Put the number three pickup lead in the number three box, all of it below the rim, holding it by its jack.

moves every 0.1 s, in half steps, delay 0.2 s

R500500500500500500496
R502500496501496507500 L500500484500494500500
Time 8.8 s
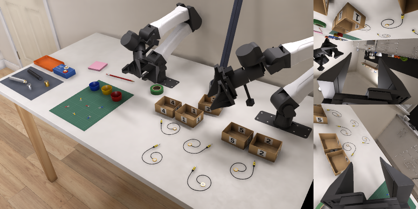C536 R482658501507545411428441464075 L537658465409542502497497400075

R505502491502490522493 L504500461500484500500
R509504482505482537500 L509500433500474500500
R514506473506474555492 L515500412500464500500
R516506469509468565500 L522500401500460500500
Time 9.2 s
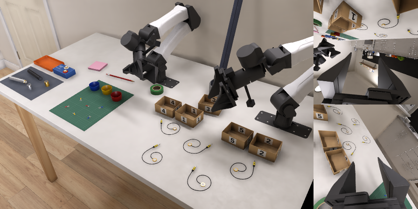C536 R483659500507547412437434459064 L537658459410542494506497400075

R516508469512464568493 L529500401500458500500
R516510469515464568500 L528500412500462500500
R514512470516462567493 L523500434500472500500
R514514470518460566500 L515498462501484502500
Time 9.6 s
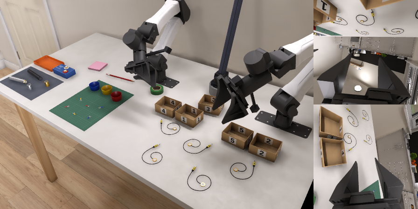C536 R487661495505557418480420444049 L542658441414542471531497405075

R514514470522458565493 L506496479
R515516472523456562500 L501496492500496503500
R514516473526454559493
R514520476526452556500
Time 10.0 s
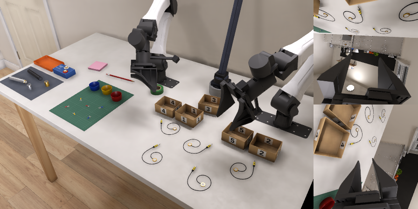C536 R490664489500568426528429435035 L544659436416542465537497407075

R512524477527450555500
R513528479531450553500
R512530480532448549500
R513534479533446546500
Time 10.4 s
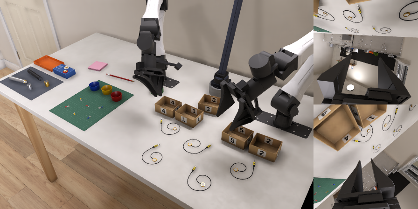C536 R492669485495579439569458441028 L544658436416542465538497407075

R512540480533446543497
R510542484529454535497
R508542488523464525500
R505530493514478514500
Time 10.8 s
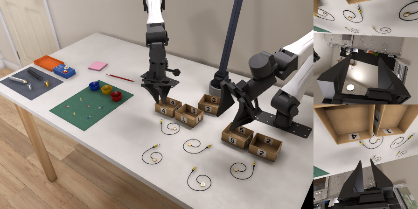C536 R494676481490588453593492464025 L544658436416542465538497407075

R503516497
R503504497503496503500
hold
hold
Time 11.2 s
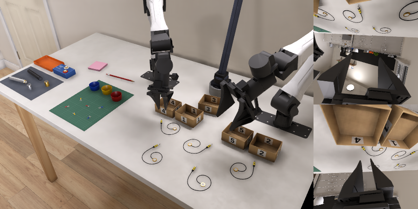C536 R495680480489590458596499472025 L544658436416542465538497407075

R497514500501498502500
R493536498504494502497
R494558499505492503500
R493568501505492503500
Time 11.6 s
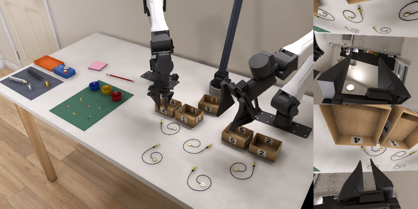C536 R495682480489590458597500474022 L544658436416542465538497407075

R494560502
R494542499
R497524500
hold
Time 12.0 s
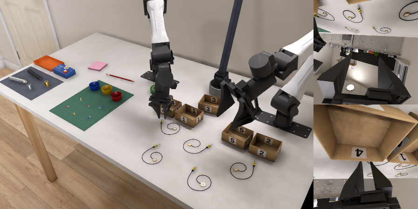C536 R494692480489591460597502477022 L544658436416542465538497407075

hold
R500506503502498499478
hold
hold
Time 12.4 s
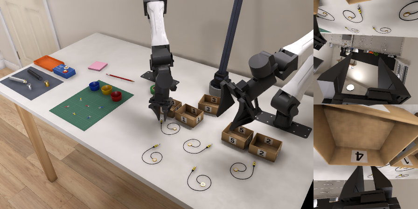C536 R493693480489591459597502477011 L544658436416542465538497407075

R501504502503500500500
hold
R498504501
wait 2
R500506500502500499510
R500508500
R499512498
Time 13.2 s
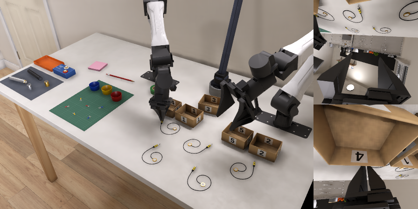C536 R494693480489591459597502478006 L544658436416542465538497407075

R497512497
hold
hold
R499512496501500502485
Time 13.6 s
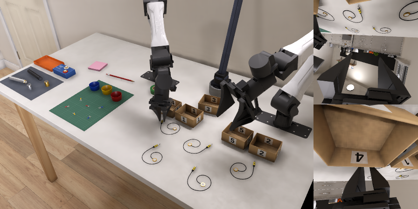C536 R493694480490591460597501478016 L544658436416542465538497407075

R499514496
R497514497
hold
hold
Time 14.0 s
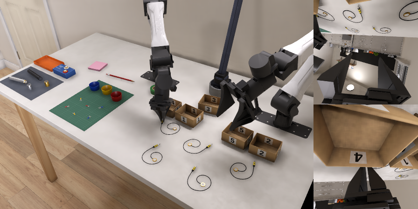C536 R494694479490591460598501478006 L544658436416542465538497407075

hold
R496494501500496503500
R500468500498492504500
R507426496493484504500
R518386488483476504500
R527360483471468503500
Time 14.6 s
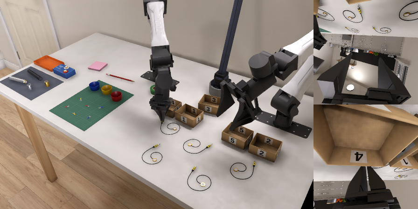C536 R494691480491591460598502481006 L544658436417542465538497407075

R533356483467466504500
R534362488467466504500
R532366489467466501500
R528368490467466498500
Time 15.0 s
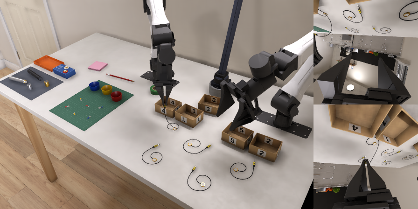C536 R499666476498582443600502500006 L544658436416542465538497407075

R521374491467466498500
R515396493467466498500
R505420496468466496500
R496444498476466496500
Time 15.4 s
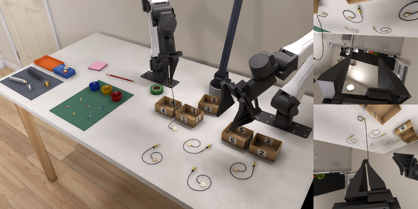C536 R504643474513568428598504522006 L544658436416542465538497407075

R497456500482466497500
R507460505490466498500
R517454514494466499500
R528442521496466501500
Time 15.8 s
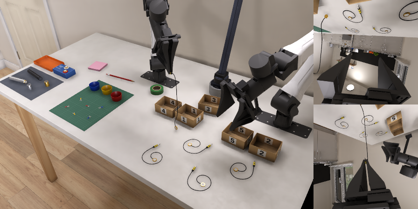C536 R504634474531558424591506542006 L544658436416542465538497407075

R536436528498466501500
R537430532498468501500
R541430534500466503500
R542436535498466501500
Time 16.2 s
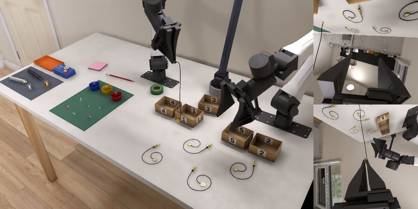C536 R509623478547556432579507560006 L544658436417542465538497407075

R544446534500466500500
R544464534500466500500
R545480533498466501500
R545492533498466501500
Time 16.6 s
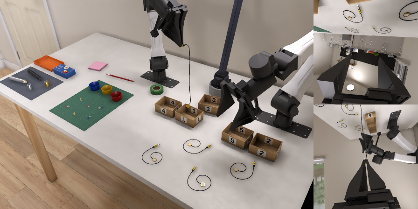C536 R517612485560556443565508576006 L544658436416542465538497407075

R545496533498466501500
R547498531497466500500
R545498530497466500500
R545498530499466498500
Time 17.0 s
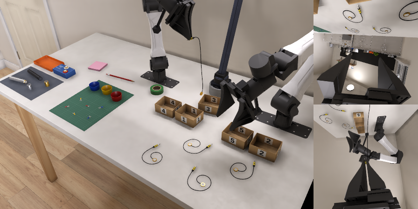C536 R525610491570557457546509588006 L544658436416542465538497407075

R544498528500470500500
R538500523500476500500
R529498520499484498500
R517498512499490498500
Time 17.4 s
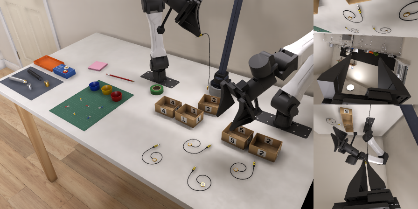C536 R533610496577556472528510596006 L544658436416542465538497407075

hold
hold
R503500503
hold
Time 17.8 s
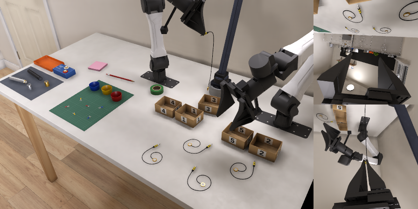C536 R536610498579556475523510597006 L544658436416542465538497407075

hold
hold
hold
hold
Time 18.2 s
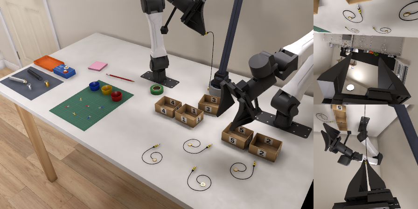C536 R536610498579556475523510597006 L544658436416542465538497407075

R490532529510508497500
R480564558520516496500
R482580575527520495500
R493570560526520494500
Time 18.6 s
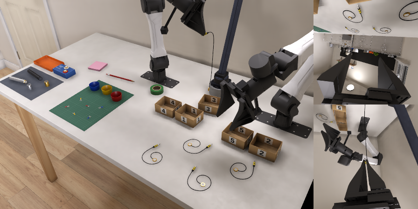C536 R535614500579556475526507596006 L544658436416542465538497407075

R507560531525522495500
R519554510526520497500
R525544490524518498500
R525540477523516497500
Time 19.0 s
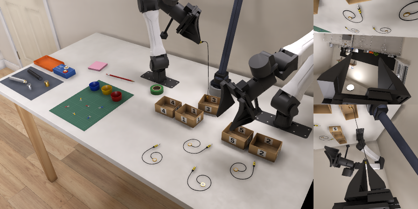C536 R534626510577558475538489592006 L544658436416542465537497407075

R517542470522514498500
R506546469520512499500
R497552477520510502500
R489556480518510503500
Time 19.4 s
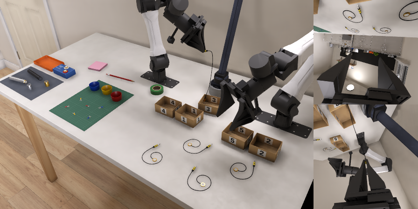C536 R538634506576561475547476585006 L544658436417542465538497407075

R491558489518508503500
R495554497517508502500
R499552508520508502500
R498550520523510502500
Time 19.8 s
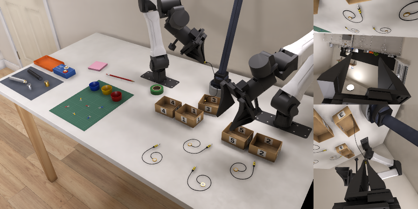C536 R536644503573565478553467579006 L544658436416542465538497407075

R491548530525514502500
R485548541528518503500
R482542551531520503500
R479538553534524503500
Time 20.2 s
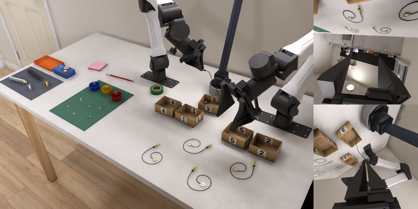C536 R535653507571569483558457569006 L544658436416542465538497407075

R482534554537528503500
R485532551539530507500
R492530540538528508500
R496528524536526509500
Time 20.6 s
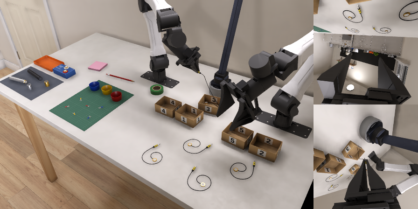C536 R532660517567573488569445548006 L544658436416542465538497407075

R502532506532522510500
R508536491527516511500
R512544474519508513500
R518546462513500515500
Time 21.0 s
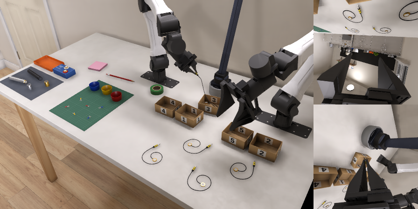C536 R532665520561579495578442524006 L544658436416542465538497407075

R526546450504490515500
R530544449497482513500
R522532464496484508500
R512516483
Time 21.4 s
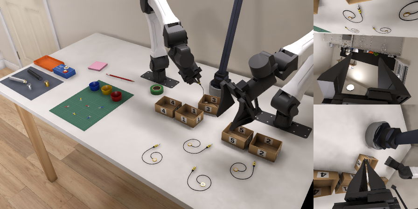C536 R536674513553584502582447521006 L544658436416542465538497407075

hold
hold
R521514475494486505500
R538528455489472509500
